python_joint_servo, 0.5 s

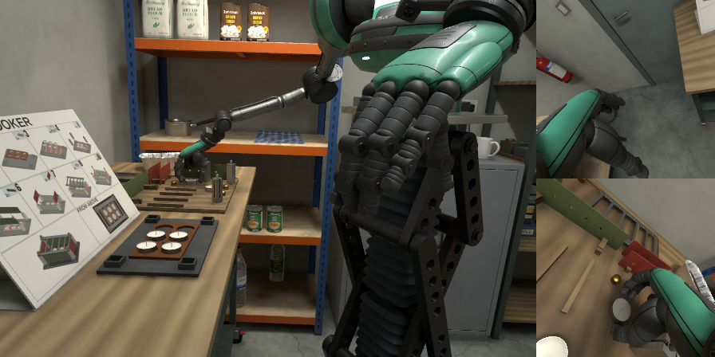R joints -36 43 25 88 34 -37 28, 281 -612 888, 0 -1 -100, 79 -61 0, 48, tips 15 15 124, 24 78 125, 6 78 125, -10 40 66, -21 39 59. L joints -13 48 15 130 42 -79 20, 393 336 1113, 0 1 -100, -100 1 0, 96, tips 15 12 123, 21 -106 124, 4 -106 125, -13 -107 122, -28 -104 102. Torso joints 462. Base. Camera 639 547 1191, -48 -85 -24, -87 48 3
right.servo_j([-0.623, 0.751, 0.435, 1.534, 0.599, -0.645, 0.480])
right.gripper.move(0.048)
right.move_thumb(0.015, 0.015, 0.124)
right.move_index(0.024, 0.078, 0.125)
right.move_middle(0.006, 0.078, 0.125)
right.move_ring(-0.010, 0.040, 0.066)
right.move_little(-0.021, 0.039, 0.059)
left.servo_j([-0.234, 0.833, 0.266, 2.271, 0.734, -1.374, 0.344])
left.gripper.move(0.096)
left.move_thumb(0.015, 0.012, 0.123)
left.move_index(0.021, -0.106, 0.124)
left.move_middle(0.004, -0.106, 0.125)
left.move_ring(-0.013, -0.107, 0.122)
left.move_little(-0.028, -0.104, 0.102)
torso.move(0.462)
base.move(0.000, 0.000, 0.000)

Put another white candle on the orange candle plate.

right.servo_j([-0.623, 0.749, 0.434, 1.533, 0.597, -0.644, 0.480])
right.gripper.move(0.038)
right.move_thumb(0.015, 0.020, 0.124)
right.move_index(0.024, 0.073, 0.125)
right.move_middle(0.006, 0.073, 0.125)
